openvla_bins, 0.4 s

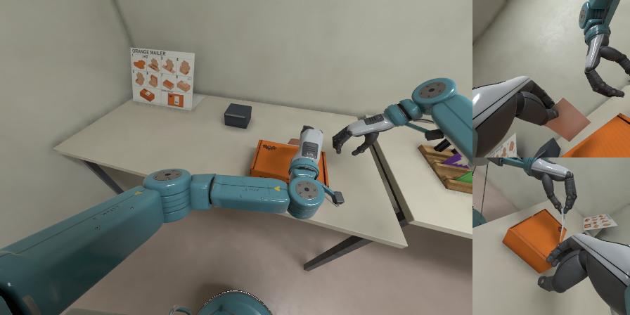R 376 -23 534, 0 69 73, -96 -21 19, 34, tips 15 22 124, 21 71 126, 4 72 125. L 213 -50 482, 23 -19 95, -16 96 23, 0, tips 14 -44 123, 18 -54 124, 3 -54 125. Base. Head 5 47. Camera 502, 0 -68 -73

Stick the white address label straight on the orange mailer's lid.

128 128 128 128 128 128 91 128 128 128 128 128 128 128 128 128 130 129 127 128 128 128 0 127 129 128 128 128 128 128 128 128 128 128 128 128 128
